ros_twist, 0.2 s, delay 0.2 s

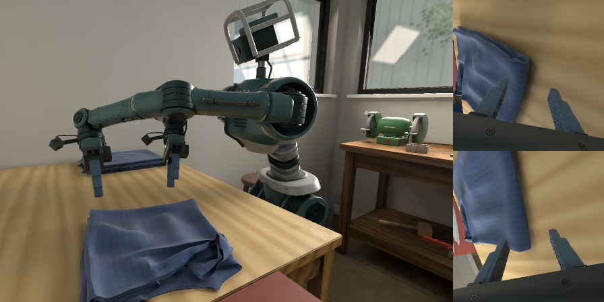R 368 132 875, 11 60 -79, 10 -80 -59, 60. L 565 158 874, -14 58 -80, 11 -80 -59, 60. Base. Camera 455 883 1101, -31 -93 -19, -95 32 1

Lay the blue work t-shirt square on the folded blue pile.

right_twist: {linear: {x: -0.008, y: -0.004, z: -0.029}, angular: {x: 0.11, y: 0.07, z: 0.00}}
right_gripper: {position: 0.060}
left_twist: {linear: {x: -0.007, y: -0.006, z: -0.023}, angular: {x: 0.12, y: 0.07, z: 0.02}}
left_gripper: {position: 0.060}
cmd_vel: {linear: {x: 0.000, y: 0.000}, angular: {z: 0.00}}
